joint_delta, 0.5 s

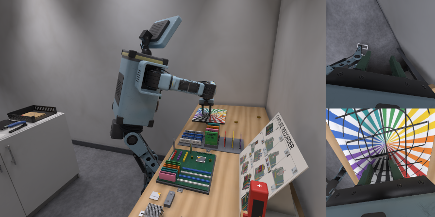R joints 90 14 -92 76 -105 80 14, 516 -51 44, 0 0 -100, 76 -65 0, 46. L joints 51 101 -66 130 76 -60 -52, 258 456 78, 0 0 -100, 100 6 0, 54. Torso joints 471. Base. Camera -255 -1253 602, 30 89 -34, 94 -34 -6

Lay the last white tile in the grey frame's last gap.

R495498499495494492505491 B500500500
